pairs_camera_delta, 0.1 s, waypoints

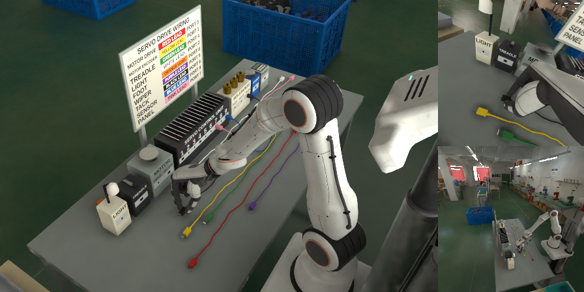R -121 206 1340, -14 86 49, -82 -38 44, 2, tips 21 48 177, 23 79 178, 9 62 94, -14 58 83, -30 58 75. Base. Camera 1095, -1 -74 -67

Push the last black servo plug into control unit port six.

position x=+10 y=-43 z=-12 rotation rx=+0.9 ry=+4.3 rz=+3.7 grip=-2 thumb thumb_x=+2 thumb_y=+12 thumb_z=-3 index index_x=+1 index_y=-11 index_z=-4 middle middle_x=+0 middle_y=+0 middle_z=-4 ring ring_x=+0 ring_y=+1 ring_z=-3 little little_x=+0 little_y=+1 little_z=-2
